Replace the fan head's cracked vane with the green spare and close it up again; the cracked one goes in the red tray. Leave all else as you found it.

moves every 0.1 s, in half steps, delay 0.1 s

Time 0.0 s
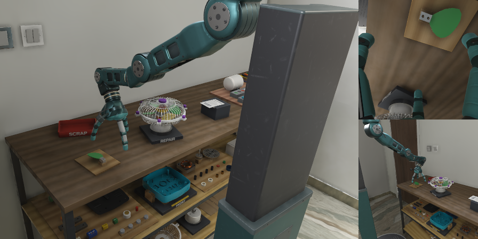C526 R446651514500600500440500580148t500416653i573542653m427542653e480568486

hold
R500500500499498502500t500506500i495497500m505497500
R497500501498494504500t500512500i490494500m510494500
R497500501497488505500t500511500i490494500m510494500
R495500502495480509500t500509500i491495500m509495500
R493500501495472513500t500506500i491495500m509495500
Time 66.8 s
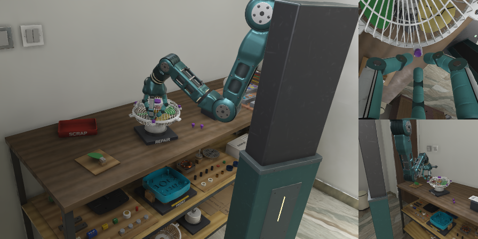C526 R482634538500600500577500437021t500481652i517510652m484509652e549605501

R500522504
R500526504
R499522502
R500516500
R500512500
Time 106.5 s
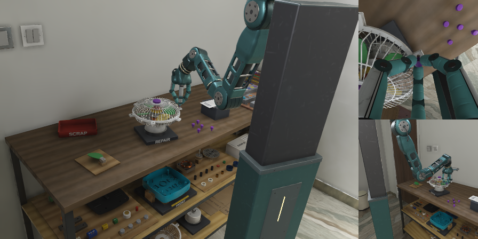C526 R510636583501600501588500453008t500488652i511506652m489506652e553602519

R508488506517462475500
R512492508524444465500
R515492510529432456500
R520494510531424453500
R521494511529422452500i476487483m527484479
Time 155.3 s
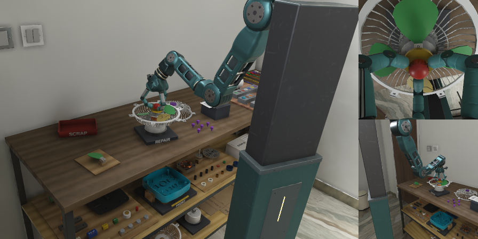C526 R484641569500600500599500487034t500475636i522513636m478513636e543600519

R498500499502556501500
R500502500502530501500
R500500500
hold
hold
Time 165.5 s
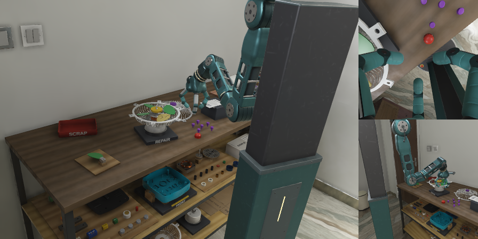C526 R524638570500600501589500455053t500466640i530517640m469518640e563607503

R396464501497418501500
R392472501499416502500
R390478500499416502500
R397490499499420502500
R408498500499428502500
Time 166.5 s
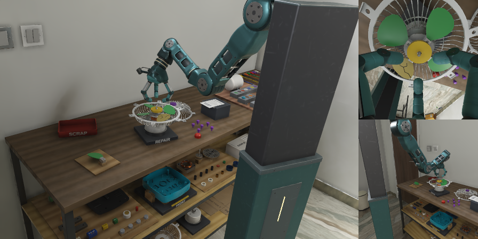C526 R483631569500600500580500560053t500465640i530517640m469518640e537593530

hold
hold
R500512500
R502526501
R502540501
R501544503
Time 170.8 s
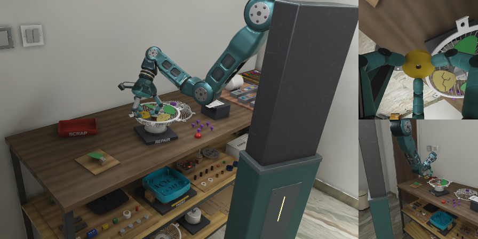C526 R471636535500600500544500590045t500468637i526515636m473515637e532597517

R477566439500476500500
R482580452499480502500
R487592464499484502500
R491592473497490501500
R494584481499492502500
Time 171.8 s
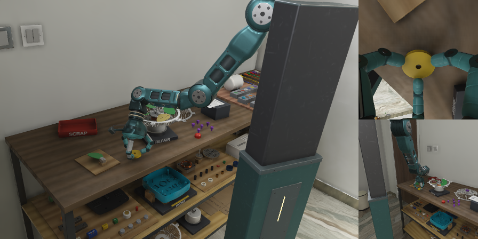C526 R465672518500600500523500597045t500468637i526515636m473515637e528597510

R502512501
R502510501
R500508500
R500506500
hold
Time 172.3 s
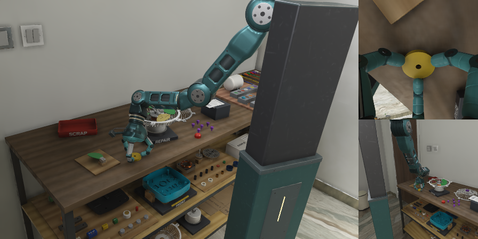C526 R466675518500600500523500597045t500468637i527515636m473515636e527596510

hold
Rt500506498m510494494
hold
R500502500
hold
Rt500503499i495497498m505497497
Rt500500499i499500500m501500500
Rt500499500i501500500m499500500
Rt500498503i502501501m498501501
Rt500498504i503502503m497501503
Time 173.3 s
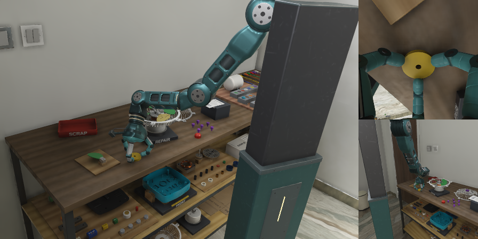C526 R466675518500600500523500597046t500468637i527515636m473516636e527596511

R500502500t500497505i503502504
hold
Rm499501501
Rt500498501
hold
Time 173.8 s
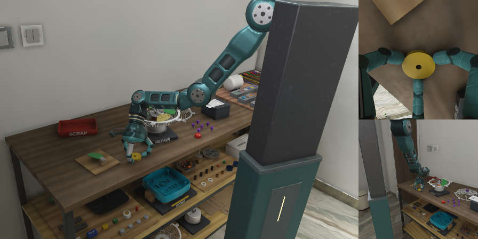C526 R466675518500600499523501597052t500466641i530517640m470517639e527596511

Rt500497500
Rt500498499
hold
Rt500500498
Rt500500501
R500496500
R500490500t500500502
R500484500t500500501i501500501m499501502
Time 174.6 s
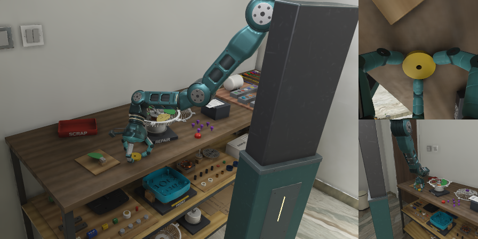C526 R466675518500600500523500597053t500465640i530517640m470517640e527596511

R500482500t500499501
R500486500
Ri500500501
hold
hold
R503486504500502500500t500506495i495497495m505497495
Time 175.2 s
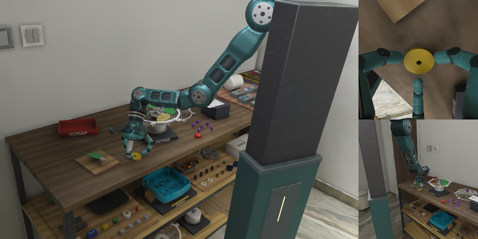C526 R466672518500600500523500597055t500464642i531518641m469518642e528597510

R505470507500506500500t500512495i490494495m510494495
R508446515500512500500i490494496m510494496
R510424521500518500500i492495498m508495498
R513410527500526500500i495497499
R519404534500532500500t500502500m503498500
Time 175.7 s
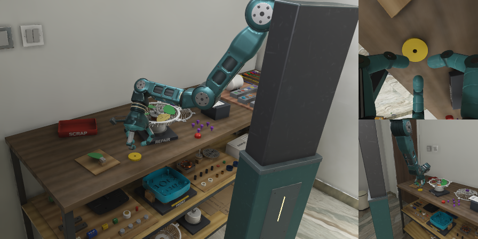C526 R467661521500600500531500595032t500476637i521512637m479512637e532599510

R524412546500542500500t500504500i500500499m501500500
R529424557500554500500t500505498i498499498m502499498
R537440573501568498500t500501500i500500501m501500500
R542454584499576497500t500500499i497499500m503498499
R545464592500582500500t500499501i500500501m500500501
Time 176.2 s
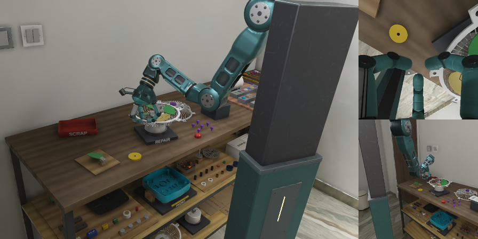C526 R474640535499600500569500573024t500480636i518510635m482510635e538601512

R547470593500584500500
R544480585501580498500
R538488575501570498500
R526496554503550499500
R515500532502532501500
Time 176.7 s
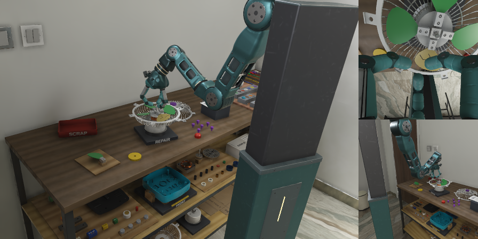C526 R485633558500600499600500509025t500479637i518510636m482510636e544601516

R508502515
R504502506501504498500
hold
hold
R500510500500498500500
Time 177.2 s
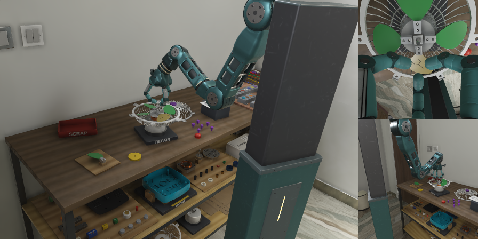C526 R487633563500600500600500493025t500479637i518510636m482510636e545602517

R500520500500496500500
R500532500500494500500
R502538501502492501500
R502536501
R502528501500498500500
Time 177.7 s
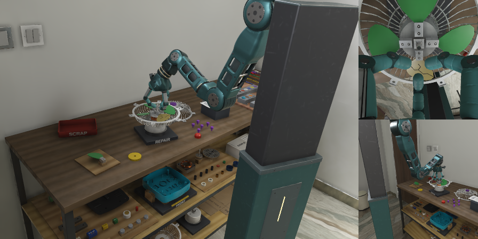C526 R487639563500600500600500498025t500479637i518510636m482510636e546602516

R500522500
R500518500
R500512500
R500508500
R500504500
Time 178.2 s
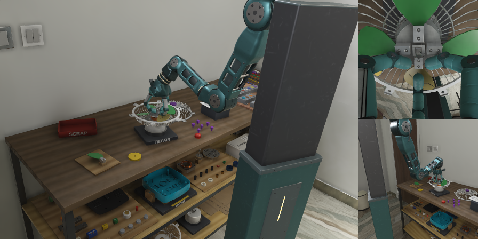C526 R487645563500600500600500499025t500479637i518510636m482510636e547603515

R500502500
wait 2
R500500500t500503500i498499500m502499500
Rt500505500i496498500m504498500
Rt500505500
Rt500504500i496498500m504498500
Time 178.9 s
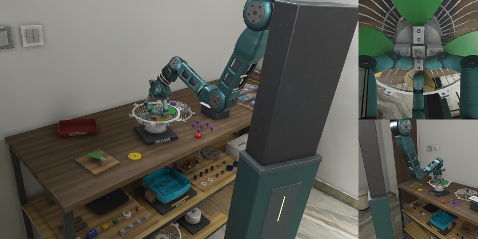C526 R487645563500600500600500499021t500482637i516509636m483510636e547603514

Rt500504500i496498500m504498500
Rt500499500i501500500m504498500
Rm504498500
Ri500500499m504498500
Rm504498500
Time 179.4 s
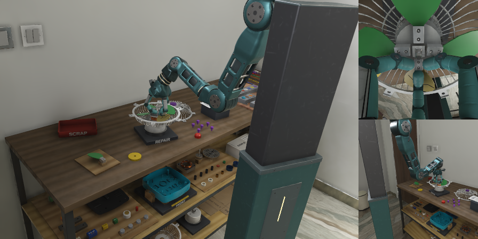C526 R487645563500600500600500499014t500484637i515509637m489506636e547603514

Rt500504498i496498498m503498498
Ri495497497m504498496
Rt500504498
Rt500504498i494497497m504498497
Rt500505497i494496496
Ri493496496m505497497
Rt500506496i492496495m506497496
Rt500507496i491495494m506496495
hold
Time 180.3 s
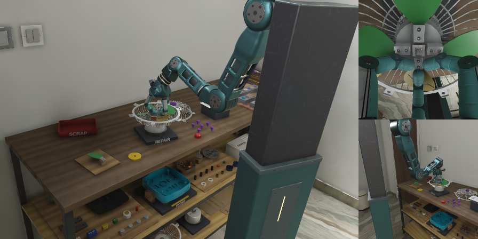C526 R487645563500600500600500499012t500484637i514508636m491505636e547603514

R499496502t500508495i490494493m508496494
R499492502
R499484502
R499476502i489494492m508495494
R499464502t500509493i488493491m509495493
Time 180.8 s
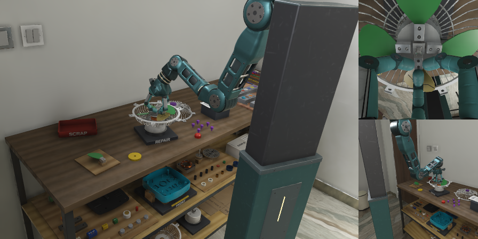C526 R487643563500600500600500499012t500484637i514508636m491505636e547603515

R500458500
R501464498t500507495i491495494m506497496
R500472500
R500484500
R500492500
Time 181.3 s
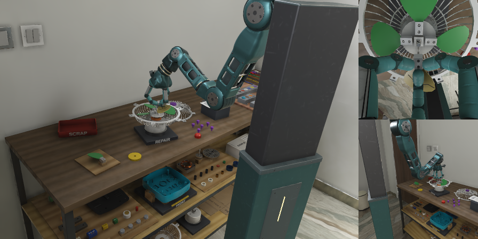C526 R487634563500600500600500499012t500484637i514508636m491505636e545602517

hold
hold
hold
R501490503
R504478511500502500500
R507464526500508500500
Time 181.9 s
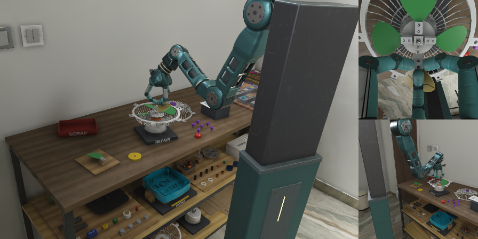C526 R487632563500600500600500498012t500484637i514508636m491505636e545601517

R512454542500514500500
R518448561500520500500
R522446576500526500500m505497497
R524448582500528500500
R524448584500528500500
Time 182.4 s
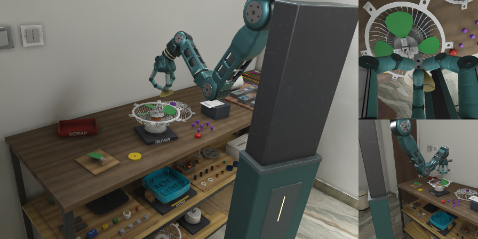C526 R491619578500600500598500481012t500484637i514508636m491505636e542597527

R524448584500528500500
R524448584501530498500
R524448584501530498500
R524448584500528500500
R524448586502528501500
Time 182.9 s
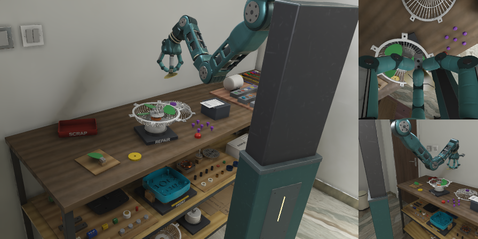C526 R497606601500600500590500456012t500484637i514508636m491505636e539586543

R524450584502528501500
R524448584503530499500
R525448582501528498500t500508494i490494493m506497497
R522452576500526500500t500509493i489494491m507496495
R518460565502522501500t500510493i488493491m508496495
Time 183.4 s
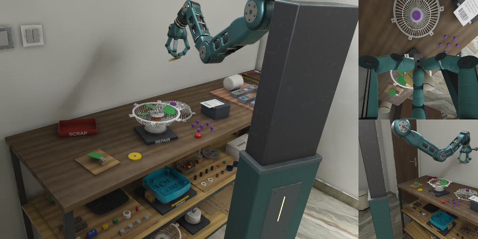C526 R503592624500600499575499434012t500484637i514508636m491505636e538570559

R512472547502516501500
R510480530503510499500t500509494i489494492m506497496
R504490513t500508494i491495493m505498497
hold
hold
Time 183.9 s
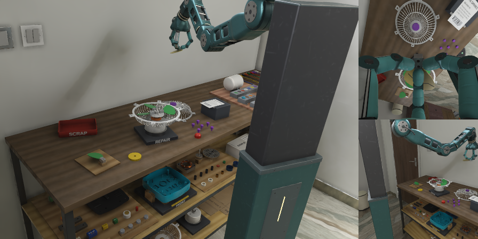C526 R506587633500600500567500426012t500484637i514508636m491505637e539559565

R500500500500502500500
R500500500 B500500496
B500500488
B500500478
B500500469
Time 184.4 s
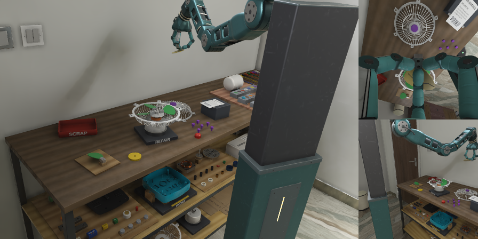C526 R509587635500600500565500424012t500484637i514508636m491505637e540559566

R504500502 B500500462
B500500454
B500500447
R503498499 B500500441
B500500435
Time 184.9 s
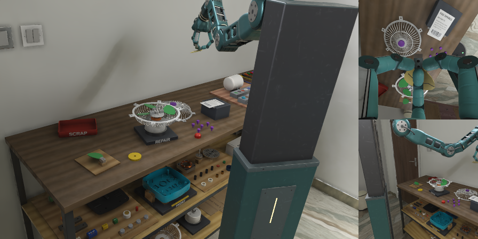C526 R536587643500600500552500415012t500484637i514508636m491505637e554559570

B500500430
R503500499 B500500425
B500500421
B500500418
B500500417
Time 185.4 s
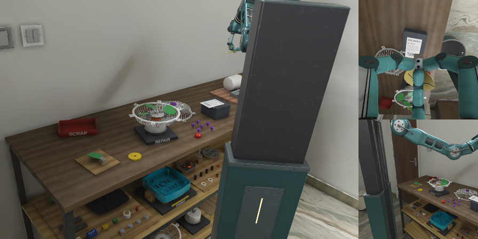C526 R584587647500600500527500404012t500484637i514508636m491505637e580559572

B500500417
B500500416
B500500416
B500500418
B500500422
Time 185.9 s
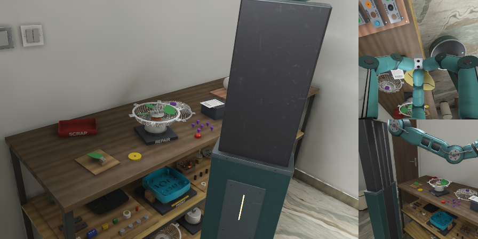C526 R636587635500600500496500400012t500484637i514508636m491505637e609559565

B500500426
B500500430
Rm504498498 B500500436
B500500442
R497500501 B500500448
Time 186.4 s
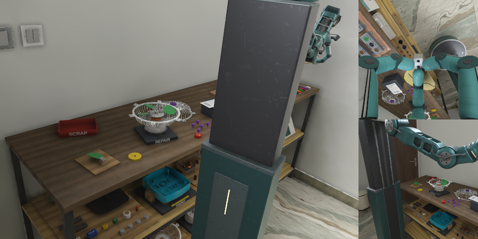C526 R676587614500600500470500404012t500484637i514508636m491505637e632559552

B500500456
B500500464
B500500472
R498500504 B500500480
B500500489
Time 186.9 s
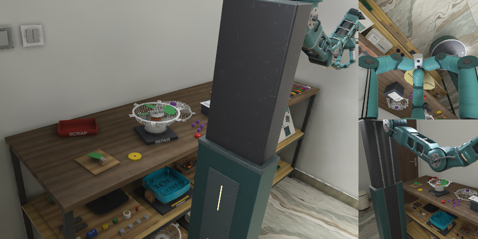C526 R694587598500600500457500410012t500484637i514508636m491505637e643559542

R496498503 B498500497
B489500500
B476500501
B462500501
B451500501
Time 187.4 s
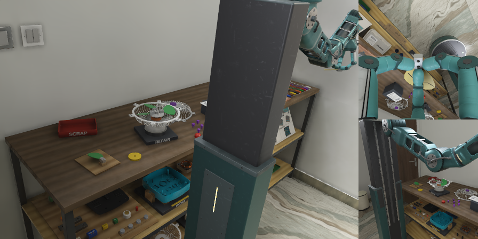C526 R690588592500600499456499410012t500484637i514508636m491505637e638559535

B443500500
B438500500
B437500500
B438500500
B444500500
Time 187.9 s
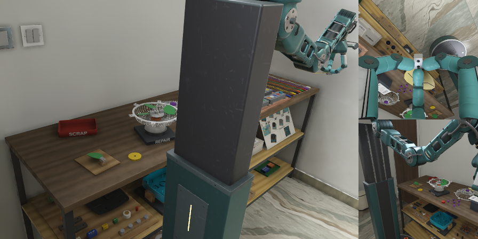C526 R668586570500600500456500410012t500484637i514508636m491505637e620559517

B452500500
B462500500
B474500500
B488500500
B498500503
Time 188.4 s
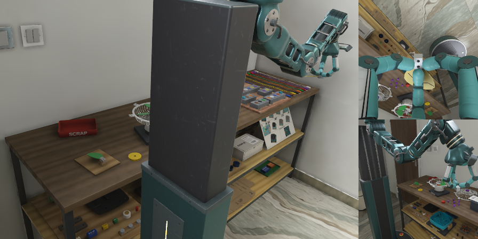C526 R652586555501600500456501410012t500484637i514508636m491505637e603559500

B501500508
B501500516
B500500524
B499500531
R494496499 B499500537
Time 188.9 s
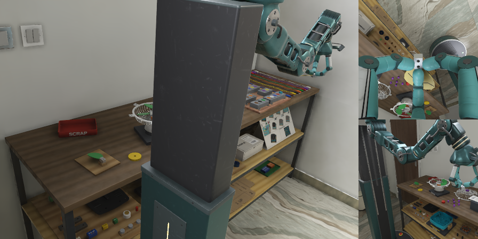C526 R647587562500600500461500408012t500484637i514508636m491505637e600559503

R497500501500498500500 B500500543
B500500550
R503502504 B500500556
B500500561
B500500565
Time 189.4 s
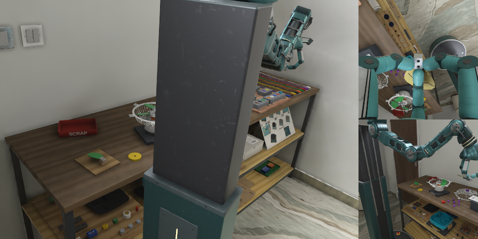C526 R621587581500600500479500402012t500484637i514508636m491505637e587559513

R496498500 B500500570
B500500574
B500500578
B500500580
B500500583
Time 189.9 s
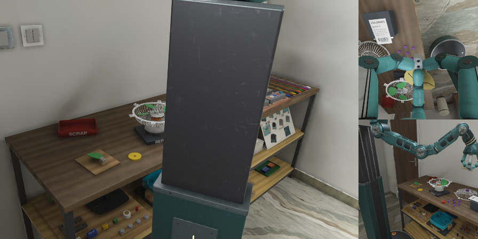C526 R578587600500600500506500400012t500484637i514508636m491505637e564559525

B500500584
B500500586
B500500586
B500500586
B500500585
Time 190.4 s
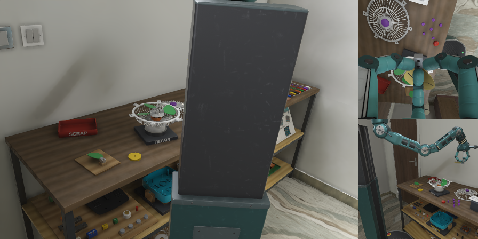C526 R524587606500600500537500407012t500484637i514508636m491505637e534559531

B500500584
B500500582
B500500579
B500500576
B500500572
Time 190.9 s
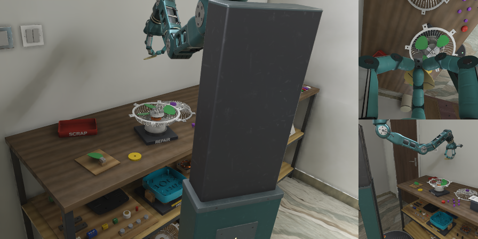C526 R472587595500600500563500422012t500484637i514508636m491505637e504559527

B500500568
B500500563
B500500558
B500500552
R503500499 B500500546
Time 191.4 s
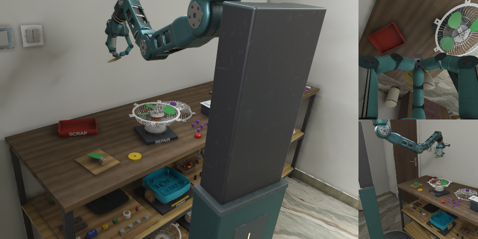C526 R436587577500600500580500439012t500484637i514508636m491505637e482559517

B500500539
B500500533
R504498502 B500500526
B500500519
B500500512
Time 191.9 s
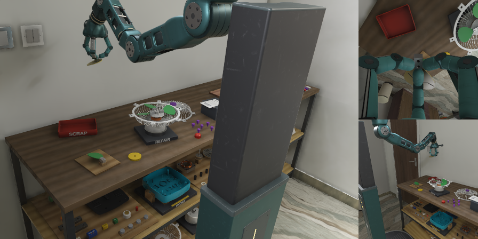C526 R419587563500600500587500450012t500484637i514508636m491505637e471559509

R501500503
hold
hold
hold
hold
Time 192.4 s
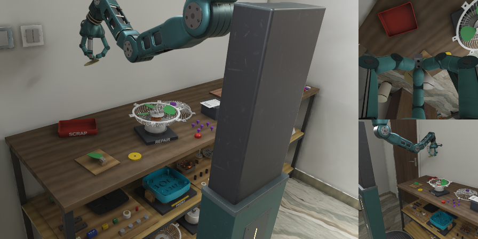C526 R417587562500600500587500451012t500484637i514508636m491505637e470559508

Rt500509493m504498498
hold
hold
R500502500
R500508500e500508500
R500516500e500518500
